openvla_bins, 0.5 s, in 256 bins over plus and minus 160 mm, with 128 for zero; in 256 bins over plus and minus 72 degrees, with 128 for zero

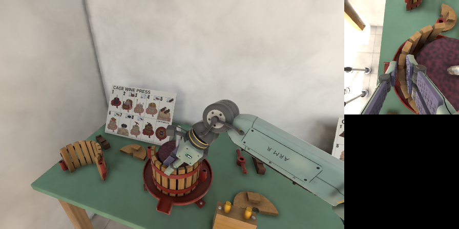R -5 167 516, -49 67 55, 27 -49 83, 16. Base. Camera 615, 0 -86 -51

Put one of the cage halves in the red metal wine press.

131 124 137 128 128 128 0 128 128 128
